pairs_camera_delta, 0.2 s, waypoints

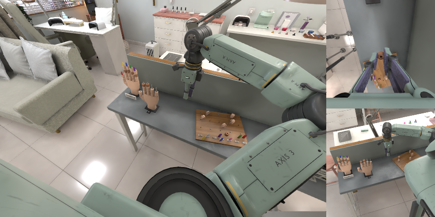R 116 -69 575, 0 66 75, 50 -65 57, 15. Base. Camera 565, 0 -66 -75

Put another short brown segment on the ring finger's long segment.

position x=-58 y=-29 z=-2 rotation rx=+0.5 ry=+1.2 rz=+1.5 grip=-6 | base forward=+0 left=+0 turn_left=+0.0
